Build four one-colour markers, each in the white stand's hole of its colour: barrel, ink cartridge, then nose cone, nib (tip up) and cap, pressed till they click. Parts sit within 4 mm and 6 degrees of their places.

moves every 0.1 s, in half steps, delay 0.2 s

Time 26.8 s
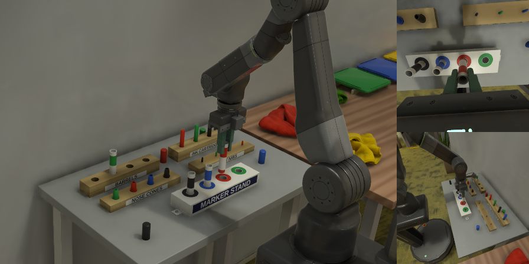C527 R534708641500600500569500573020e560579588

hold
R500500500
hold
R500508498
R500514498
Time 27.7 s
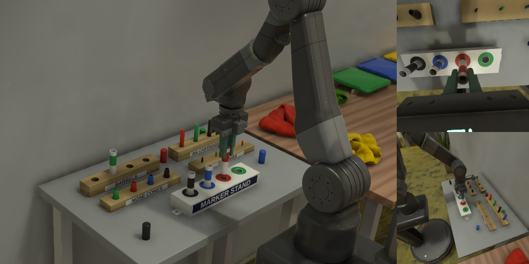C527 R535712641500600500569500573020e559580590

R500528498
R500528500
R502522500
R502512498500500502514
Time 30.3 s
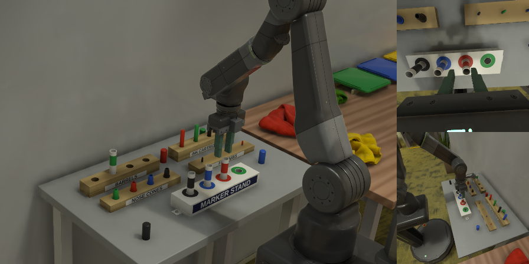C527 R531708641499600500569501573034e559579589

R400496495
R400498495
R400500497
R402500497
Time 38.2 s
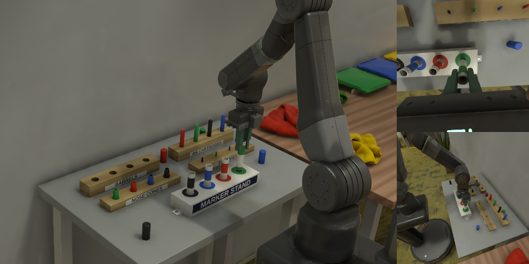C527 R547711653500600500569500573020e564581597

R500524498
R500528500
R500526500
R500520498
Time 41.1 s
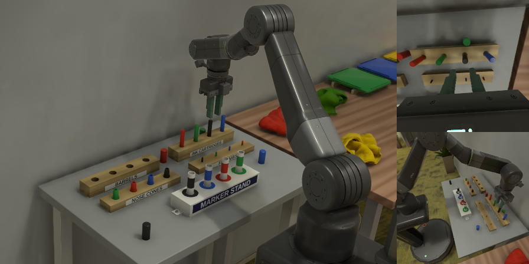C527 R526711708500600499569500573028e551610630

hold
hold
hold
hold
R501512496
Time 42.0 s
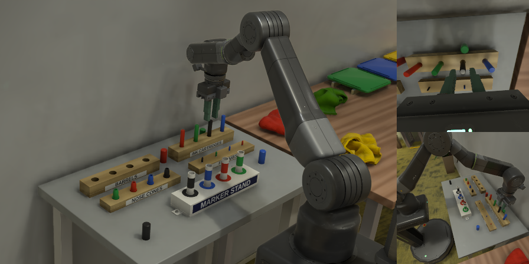C527 R525715710500600500569500573028e550613632

hold
hold
R500498498502500500483
hold
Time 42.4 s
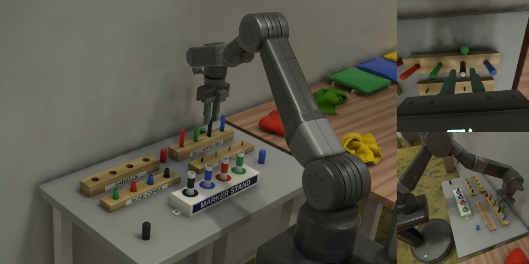C527 R525717710500600500569500573028e549614632

hold
hold
hold
hold
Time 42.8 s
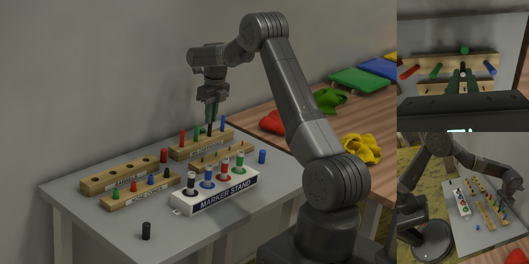C527 R525717710500600500569500573013e549614632

R501482496
R501462496
R499438490
R497426477
R491434446
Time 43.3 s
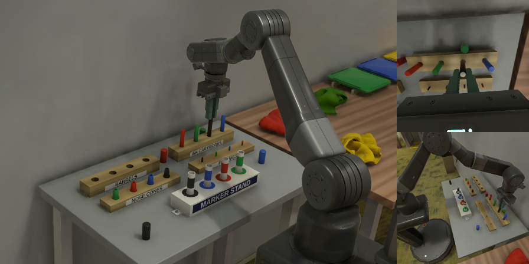C527 R525710709500600500569500573013e550610630

R487456414
R485470399
R485480397
R485484397
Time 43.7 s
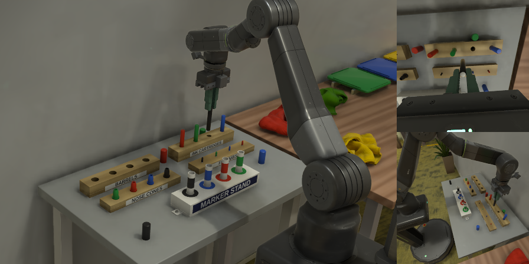C527 R523700696500600501569499573013e552600620

R485484397
R485484395
R483484395
R483484397
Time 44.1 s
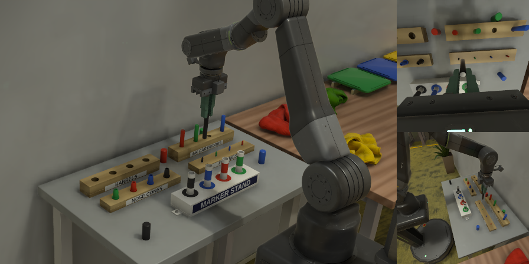C527 R519696673500600501569499573013e553589605

R485484397
R485484397
R485484397
R485484397
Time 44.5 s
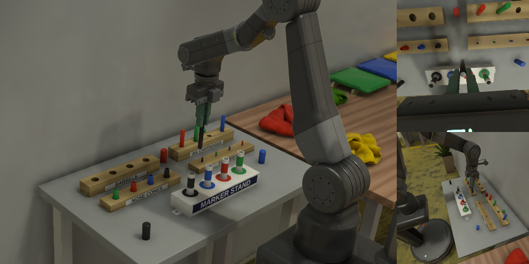C527 R515693650500600501569499573013e557580590

R487486399
R488490408
R488494420
R491500442
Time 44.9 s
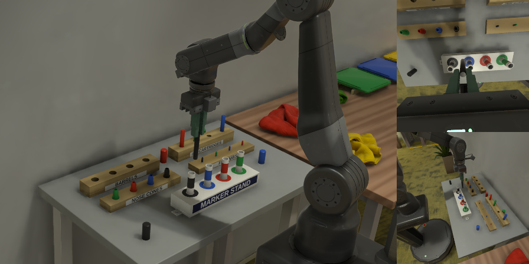C527 R512690626500600501569499573013e563574573

R496506465
R500506484
hold
hold
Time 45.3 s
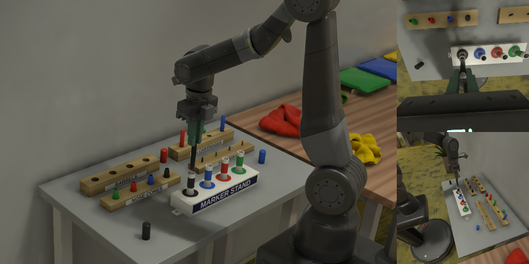C527 R510691617500600501569499573013e564573570

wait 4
R502500500
hold
hold
hold
R502506500
R502514500
R500516498
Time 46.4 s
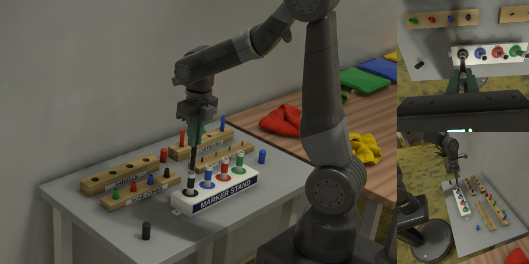C527 R510691617500600500569500573013e564573570

R500516498
R502522500
R502530500
R500544500
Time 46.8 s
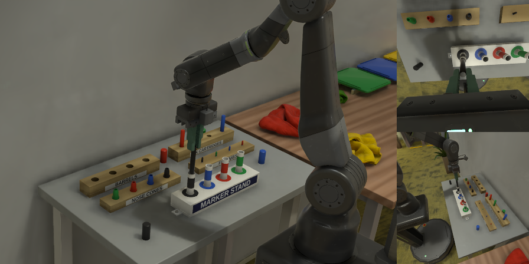C527 R510694617500600500569500573013e562574571

R500556500
R502556500
R502550500
R502534498
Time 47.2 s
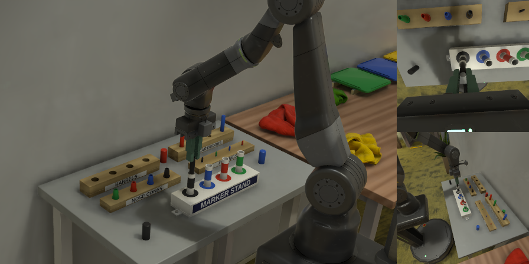C527 R510704617500600500569500573013e555577574

R502520498500500500515
hold
R502502500
hold
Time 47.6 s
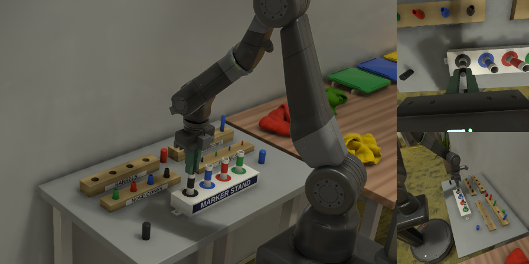C527 R510712617500600500569500573013e549580578

hold
hold
R502482502
R505468511
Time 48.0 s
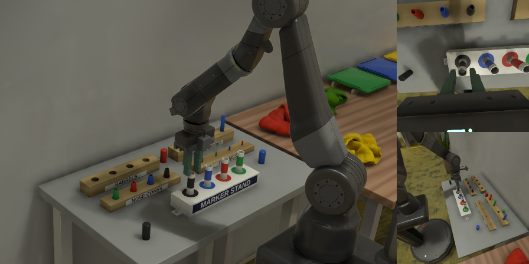C527 R510713617500600500569500573028e549580578

R513466542
R521472573
R524484594
R525496600
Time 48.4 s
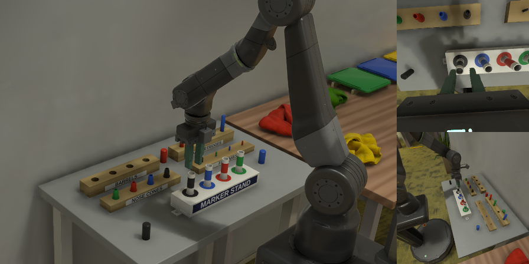C527 R511708621500600500569500573028e553578578

R527502602
R527504602
R527504602
R527502602
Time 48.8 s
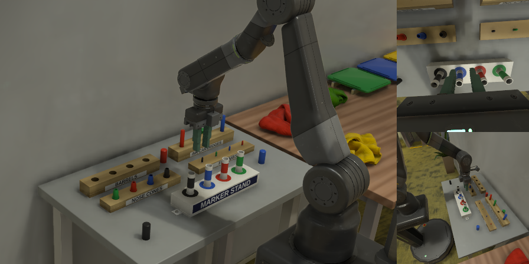C527 R517706643500600500569500573028e553581589

R527502602
R527502602
R527502602
R527504602
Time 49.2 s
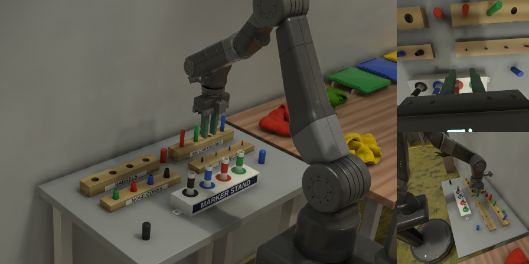C527 R522707667500600500569500573028e553588603

R527504600
R527502600
R525502602
R525504600
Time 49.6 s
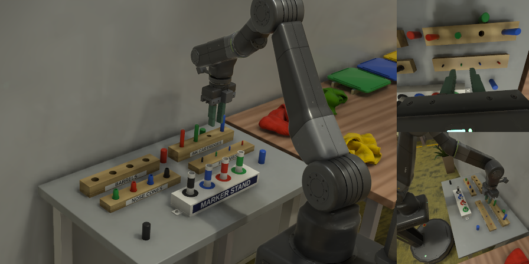C527 R528708690500600500569500573028e554597618

R524506592
R522508579
R515510556
R508512531
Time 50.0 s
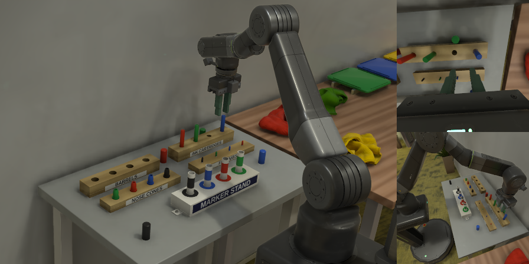C527 R535709715500600500569500573028e555613634

R502506512
hold
hold
hold
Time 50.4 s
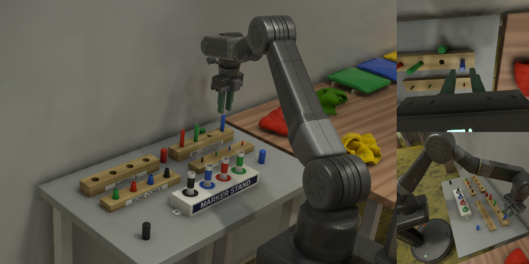C527 R536712721500600500569500573028e555617638

hold
hold
R499498496
hold
R499496496
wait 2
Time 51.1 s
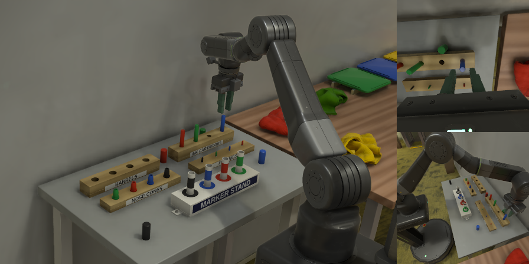C527 R536712721500600500569500573028e555617637

hold
R501512496
R501524496
R500526498
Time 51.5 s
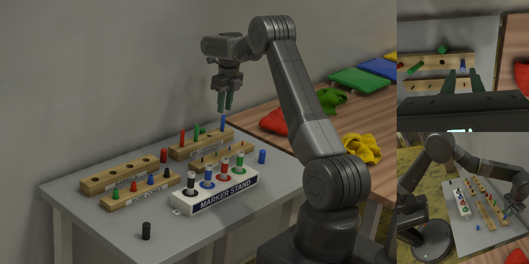C527 R536712721500600500569500573028e555617637

R500518498
R500508498
hold
R498498498500500500483
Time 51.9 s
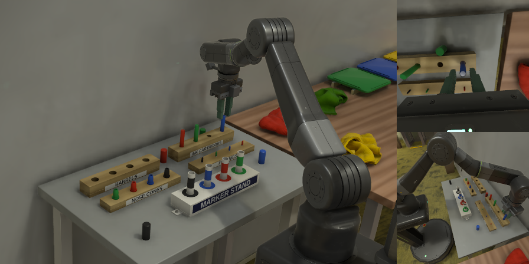C527 R536717721500600500569500573028e555619639

hold
R501498496
hold
hold
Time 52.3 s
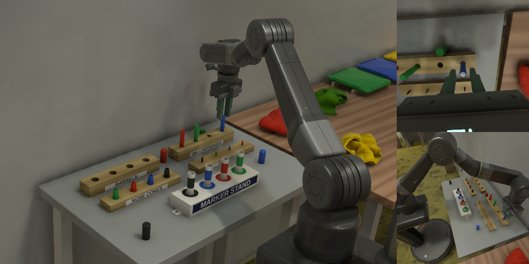C527 R536717721500600500569500573024e555619639

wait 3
R500482498
R501464496
R499440490
R497426477
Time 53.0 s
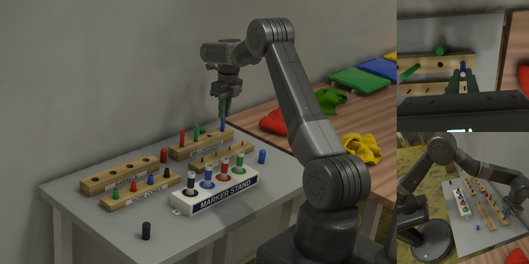C527 R536716721500600500569500573013e555619638

R491434446
R487454416
R487468401
R487478397
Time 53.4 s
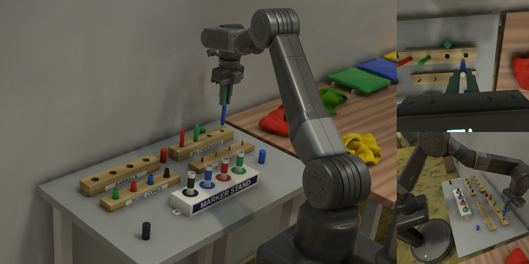C527 R535702713500600500569500573013e556605628

R485484397
R485484397
R485484397
R485484397
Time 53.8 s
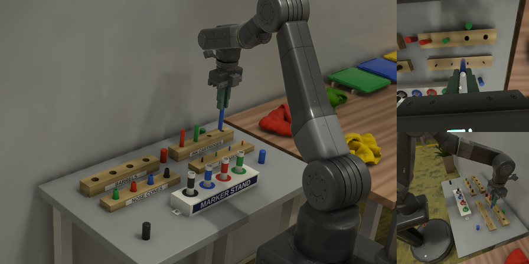C527 R532697693500600500569499573013e557594616

R485484397
R487484397
R487484397
R485484397
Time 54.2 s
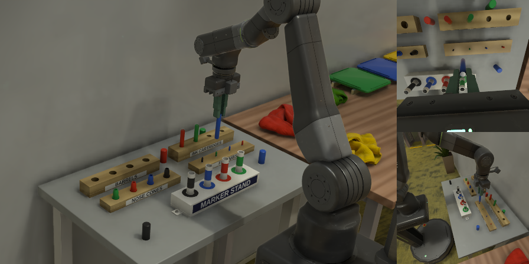C527 R528694671500600501569499573013e559584600

R485484397
R487484399
R488488406
R491494418
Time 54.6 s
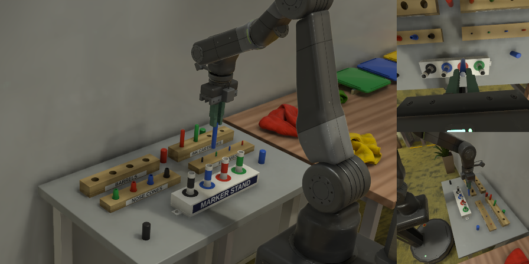C527 R525691648500600501569499573013e563576584

R493502443
R496506465
R498504486
R501502496
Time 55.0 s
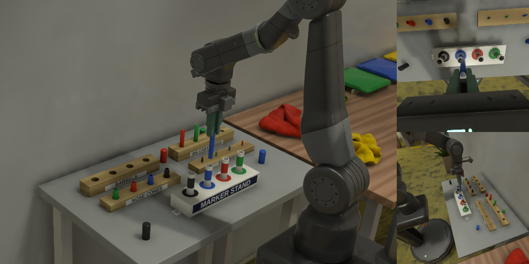C527 R523690630501600501569499573013e567573574

hold
hold
hold
hold
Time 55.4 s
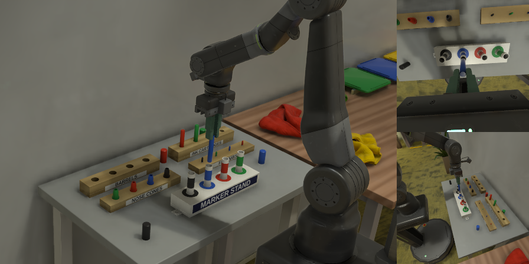C527 R522691629500600500569500573013e567573574

hold
R502500500
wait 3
R502506500
R502514500
R500516500
R500516498
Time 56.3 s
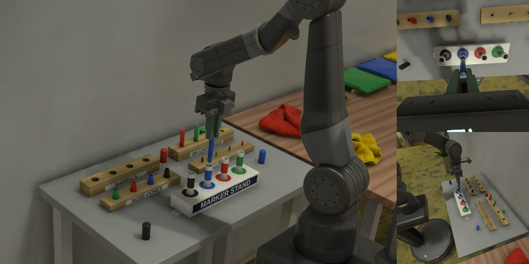C527 R523691629500600500569500573013e567573574

R500522498
R502530500
R502544500
R502556500
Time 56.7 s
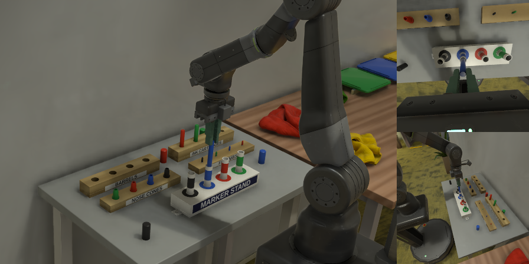C527 R522696629500600500569500573013e564574576

R500556500
R500550500
R502536498
R502520498500500502515
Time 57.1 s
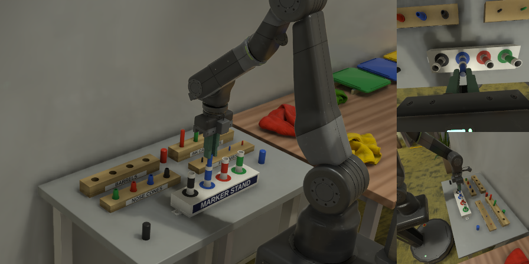C527 R522707629500600500569500573013e558577581

hold
R502500498
hold
hold
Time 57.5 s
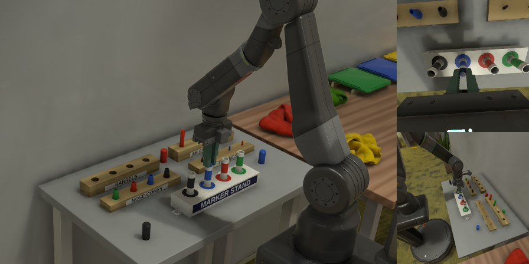C527 R523713629500600500569500573013e554579584

hold
hold
hold
R499484504
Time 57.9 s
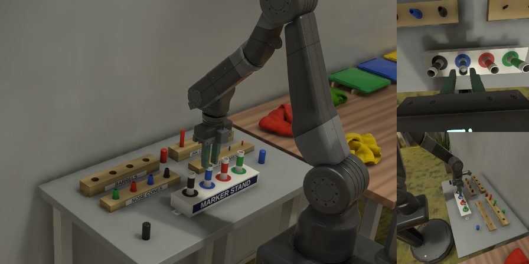C527 R523713629500600500569500573028e554579584

R496468514
R486466543
R476476576
R468490595
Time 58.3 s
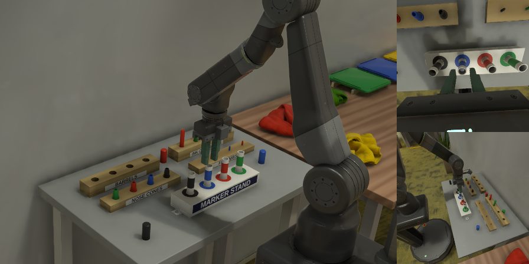C527 R522709630500600500569500573028e556578583

R465500600
R466506603
R466506603
R466506603
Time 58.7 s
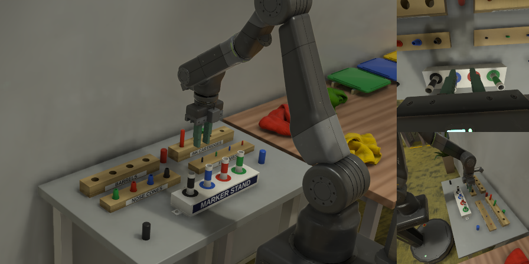C527 R514707653500600499569501573028e550586597

R467508601
R469510595
R471510583
R480512558
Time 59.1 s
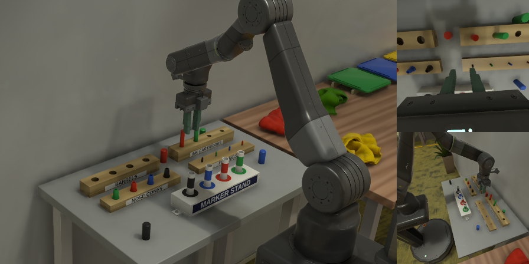C527 R508708673500600499569501573028e544595608

R490514533
R496506514
hold
R500498498
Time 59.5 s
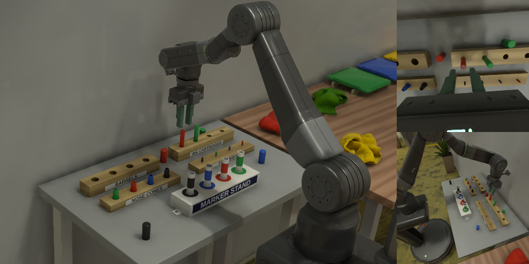C527 R503711687500600499569501573028e540605617

hold
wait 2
R501498496
hold
hold
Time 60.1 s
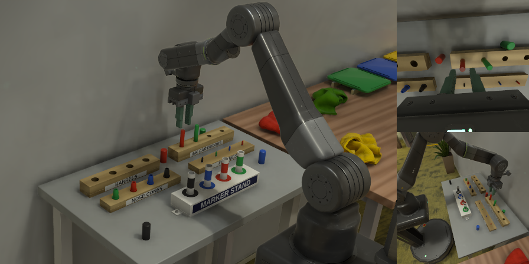C527 R503712688500600500569500573028e540605617

hold
R500512498
R500524498
R500526498
R502518498
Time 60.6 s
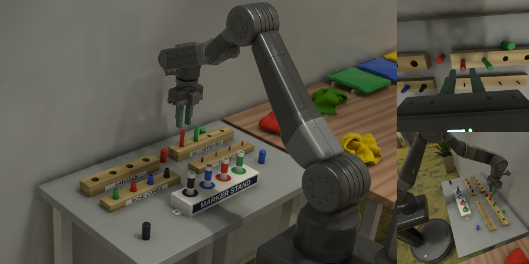C527 R502714687500600500569500573028e539606618

R502510498
hold
hold
R500498498500500500483
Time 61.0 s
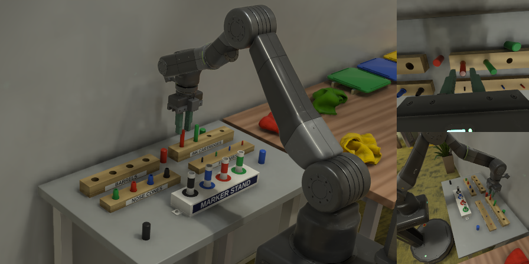C527 R503717687500600500569500573028e539607619

hold
hold
hold
hold
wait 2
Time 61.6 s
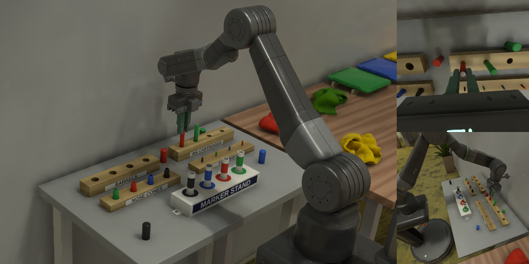C527 R502717687500600500569500573013e539607619

hold
R500482498
R502464498
R505442493
R510426483
R528430459
